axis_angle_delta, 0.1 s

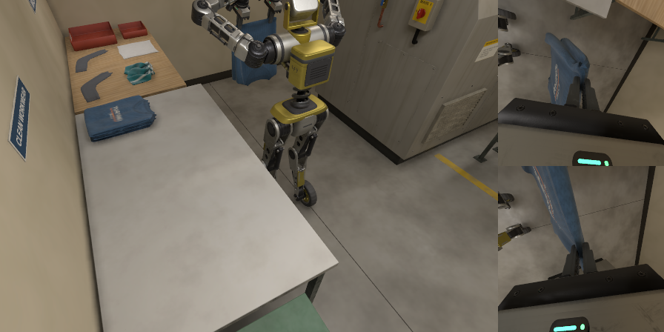R 447 -100 407, 31 0 -95, 95 0 31, 9. L 447 98 406, 31 0 -95, 95 0 31, 7. Base. Camera -1006 830 973, 62 -33 -71, -48 -88 -1

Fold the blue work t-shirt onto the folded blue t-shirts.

right position: 0.0 0.0 0.0; rotation: 0.07 0.00 1.00 0.1; gripper: 0.8
left position: 0.0 0.0 0.0; rotation: 0.54 -0.29 -0.79 0.1; gripper: 0.5
base: 6.1 0.0 0.0
